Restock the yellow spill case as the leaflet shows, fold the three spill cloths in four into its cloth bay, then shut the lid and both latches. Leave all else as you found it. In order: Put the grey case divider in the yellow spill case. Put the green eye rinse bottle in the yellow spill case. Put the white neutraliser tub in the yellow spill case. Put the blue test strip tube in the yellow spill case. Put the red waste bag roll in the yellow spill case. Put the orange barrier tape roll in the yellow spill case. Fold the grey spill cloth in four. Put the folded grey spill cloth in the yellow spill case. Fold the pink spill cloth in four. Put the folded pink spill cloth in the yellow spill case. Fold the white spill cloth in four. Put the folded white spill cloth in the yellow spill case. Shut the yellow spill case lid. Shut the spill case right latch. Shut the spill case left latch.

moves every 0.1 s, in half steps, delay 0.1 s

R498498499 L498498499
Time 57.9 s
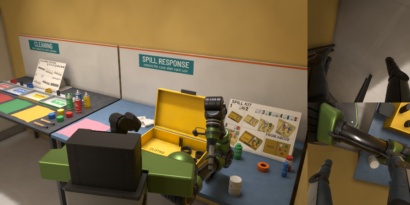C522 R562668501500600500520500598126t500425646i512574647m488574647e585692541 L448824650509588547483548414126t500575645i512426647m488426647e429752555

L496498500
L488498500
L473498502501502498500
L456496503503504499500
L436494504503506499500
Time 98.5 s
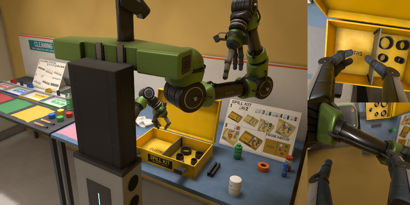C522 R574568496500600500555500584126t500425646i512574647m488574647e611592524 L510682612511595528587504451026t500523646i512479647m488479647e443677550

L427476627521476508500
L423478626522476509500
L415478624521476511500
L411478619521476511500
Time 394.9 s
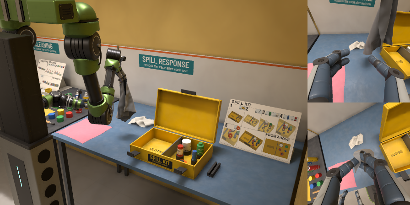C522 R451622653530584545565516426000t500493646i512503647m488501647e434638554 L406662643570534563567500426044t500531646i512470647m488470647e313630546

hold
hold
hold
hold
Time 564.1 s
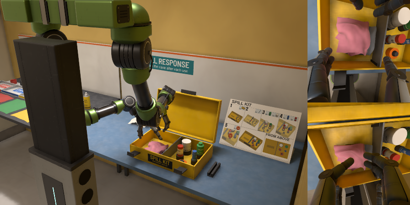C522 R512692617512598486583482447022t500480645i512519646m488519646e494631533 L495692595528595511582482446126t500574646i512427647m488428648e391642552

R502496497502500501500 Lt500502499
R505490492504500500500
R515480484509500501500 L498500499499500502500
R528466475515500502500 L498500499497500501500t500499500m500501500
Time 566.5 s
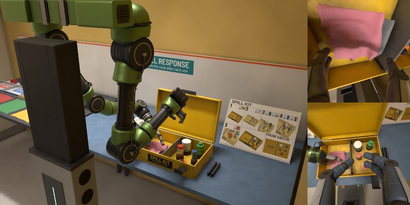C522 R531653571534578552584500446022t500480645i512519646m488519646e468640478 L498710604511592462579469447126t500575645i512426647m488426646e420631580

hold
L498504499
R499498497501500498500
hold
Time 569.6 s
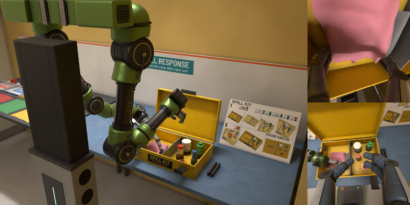C522 R531652570535577554584500446022t500480645i512519646m488519646e466640477 L495716601511592463579470446126t500575645i512425646m488426646e418633577

L484502485
L481502481
L481502481
L481502481
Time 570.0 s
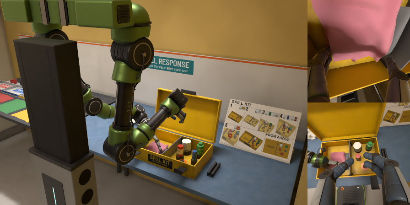C522 R531652570535577554584500446022t500480645i512519646m488519646e466640477 L494716599511592463579470446126t500575645i512426647m488426646e416634575

L481502481
L483502482
hold
hold
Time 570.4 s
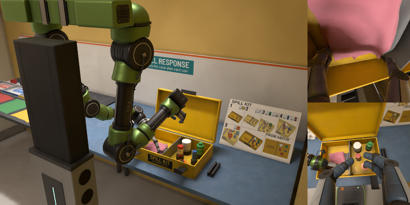C522 R531652570535577554584500446022t500480645i512519646m488519646e466640477 L492716597511592463579469446126t500575645i512427647m488426646e413636573

L494496494
L497488493
L500476493
L503462495498500499500i500499500
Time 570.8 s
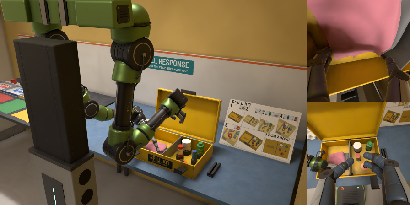C522 R531652570535577554584500446022t500480645i512519646m488519646e466640477 L491715596511592463579469447126t500575645i512427647m488426646e412636572

L506446494
L509432494501500498500
L510422495508498498500
L509416494515496498500
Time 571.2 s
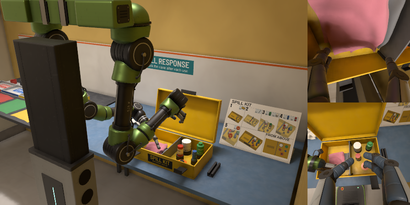C522 R531652570535577554584500446022t500480645i512519646m488519646e466640477 L492707595511592463579469447126t500575645i512426647m488426646e410637569

L508414495524492499500
L508418498529490499500
L506440499523490501500
L504464498
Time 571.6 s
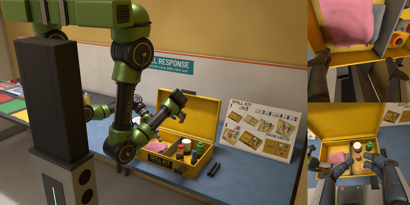C522 R531652570535577554584500446022t500480645i512519646m488519646e466640477 L494694595513596475581475446126t500575645i512426647m488426646e405640564

hold
hold
hold
hold
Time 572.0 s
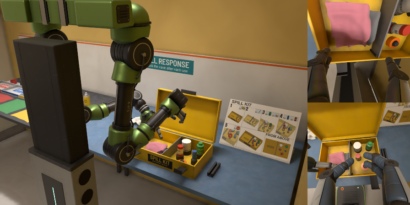C522 R531652570535577554584500446022t500480645i512519646m488519646e466640477 L495691595513597479582478447126t500575645i512426647m488426646e405640563

hold
B501507500
B503518500
B505532500
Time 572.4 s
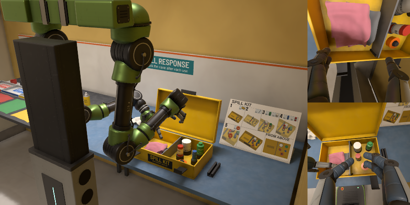C522 R531653570535577554584500446022t500480645i512519646m488519646e464640479 L494691596513597479582478447126t500575645i512426647m488426646e403640565

B506544500
L489500507 B507554500
B509561500
B509564500
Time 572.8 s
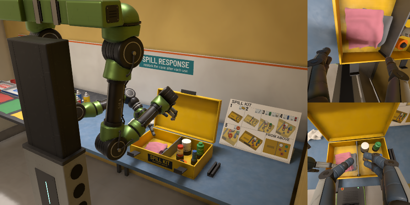C522 R516652584535577554584500446022t500480645i512519646m488519646e448640492 L479692609513597479582478447126t500575645i512426647m488426646e386640579

B509564500
B509561500
B508555499
B506546499
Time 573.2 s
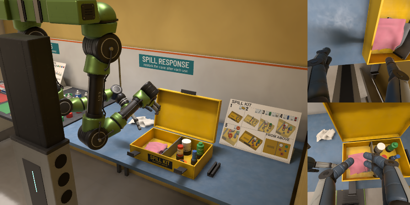C522 R495652601535577554584500446022t500480645i512519646m488519646e428640509 L459691626513597479582477447126t500575645i512426647m488426646e367640595

B505535500
B504522501
B501509500
hold
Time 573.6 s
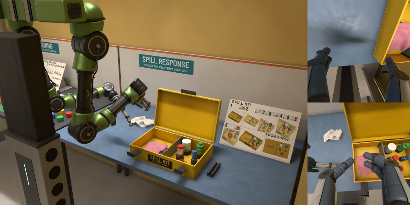C522 R485652610535577554584499446022t500480645i512519646m488519646e420640516 L448692635513597479582477447126t500575645i512426647m488426646e359640602

hold
hold
hold
hold
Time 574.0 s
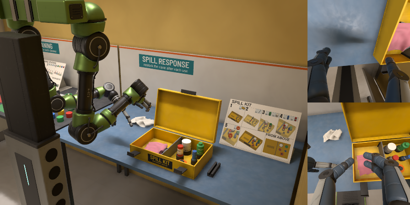C522 R487653608535577554584500446022t500480645i512519646m488519646e421640516 L450691633513597479582478447126t500575645i512426647m488426646e360640602

hold
hold
hold
hold
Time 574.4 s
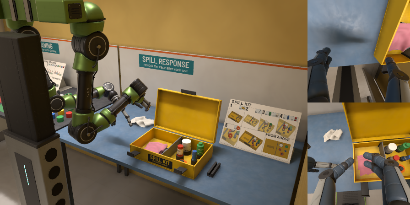C522 R486652609535577554584500446022t500480645i512519646m488519646e420640516 L449692634513597479582477447126t500575645i512426647m488426646e359640602

hold
hold
hold
R498502503501500498500 L496498510503500499500t500495500i500505500m500506500
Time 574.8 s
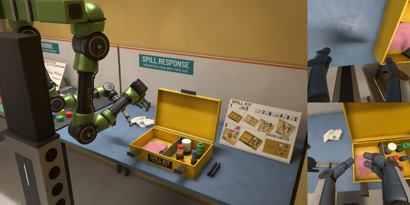C522 R486652609535577554584500446022t500480645i512519646m488519646e420640516 L449692634513597479582478447126t500575645i512426647m488426646e359640602

R497508508505500496500 L495498518504500500500t500488500i500512500m500513500
R498516515509500494500 L494498539509500501500t500488500m500512500
R498526522515500491500 L492498558515500502500t500489500i500510499m500511500
R499534532519500488500 L487498581521498501500t500489500i500510500m500511500
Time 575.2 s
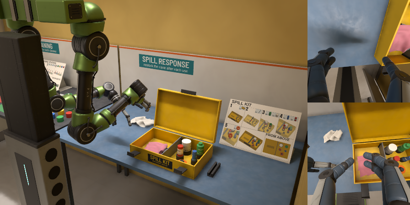C522 R486654611537575556584500446022t500480645i512519646m488519646e419640514 L449692638513597482582479446108t500564646i512437647m488439647e360639603

R499540539523500486500 L484496596525498502500t500489500i500511500m500512500
R499544542524500484500 L486498605525498502500t500489500i500511500m500512500
R498546544524500484500 L488500608527500503500t500489500i500511500m500512500
R497548543524500484500 L493502609526500500500t500489500i500511500m500512500
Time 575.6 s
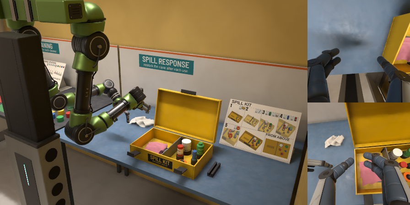C522 R486660617541565564584500446022t500480645i512519646m488519646e418639511 L447691652512599494582486445083t500551646i512450647m488452647e363638608

R496550545524500484500 L497506609524500499500t500489500i500511500m500512500
R492552542524500484500 L503508611523500498500t500489500i500511500m500512500
R492552542524500484500 L506512610523500498500t500488500i500512500m500512500
R491552544521500485500 L509514610523500498500t500488500i500512500m500510500
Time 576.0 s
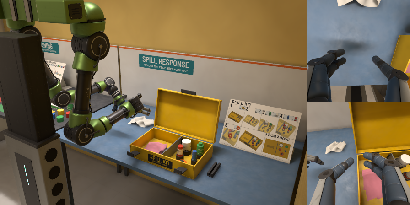C522 R486667624546553571584500446022t500480645i512519646m488519646e419639509 L447693670512599506582493444057t500538646i512462647m488466647e367635615

R492552542521500485500 L510514608521500497500t500495500i500510500m500505500
R492548540520500487500 L510512601518500497500t500494500i500506500m500504500
R492542535519500488500 L509510591515500498500t500496499i500502499m500503499
R495532527515500491500 L506508570513500499500t500489497i500506498m500508498
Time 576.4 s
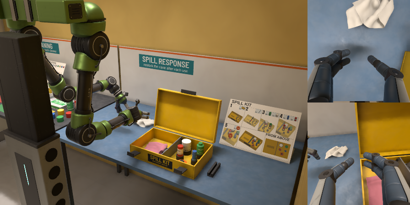C522 R485675631550541577584500446022t500480645i512519646m488519646e422639510 L449695687514598516582498443039t500529646i512473647m488473647e371631623

R495524518 L502506549510500499500t500499500i500501500m500501500
R497514508505500496500 L500502526
Lm500497501
L499498502503500499500
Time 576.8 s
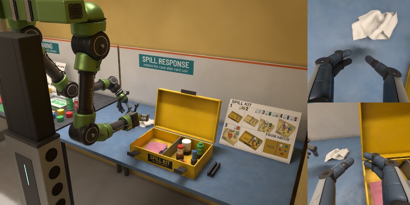C522 R485679635551535579584500445022t500480645i512519646m488519646e423640511 L449696695514597521582500443034t500526645i512474647m488476646e373629627

hold
hold
hold
hold
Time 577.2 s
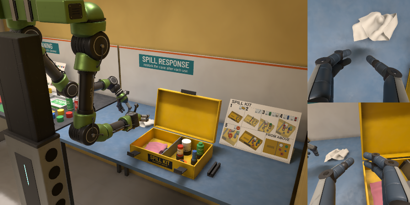C522 R485679635551535579584500446022t500480645i512519646m488519646e423640511 L449696695514597522582501443035t500527646i512474647m488475647e373629627

hold
R497498501
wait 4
R498498499
L498498499
Re500508500 Le501506503
Re500514500 Le501514503
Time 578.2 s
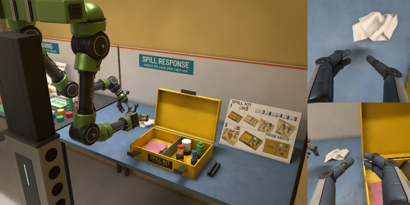C522 R484679635551535579584500446022t500480645i512519646m488519646e424640511 L449696695514597522582501443035t500527646i512474647m488475647e373629627

Re499520497 Le500522500
Re498526496 Le500526500
R498496499e498530496 L498496499e500530500
Re498534496 Le500536500
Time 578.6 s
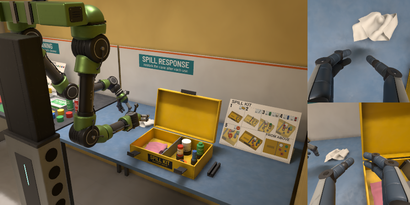C522 R484679635551535579584500446022t500480645i512519646m488519646e423643511 L449696695514597522582501443035t500527646i512474647m488475647e373633626

Re498538496 Le500540500
Re498544496 Le500544500
Re498548496 Le502548501
Re498552496 Le501550503
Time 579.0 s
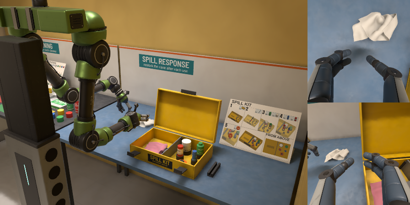C522 R484679635551535579584500446022t500480645i512519646m488519646e423650510 L449696695514597522582501443035t500527646i512474647m488475647e373639626

Re498554499 Le502552504
Re498556499 Le504552505
Re500558500 Le504552505
Re502558501 Le506552506
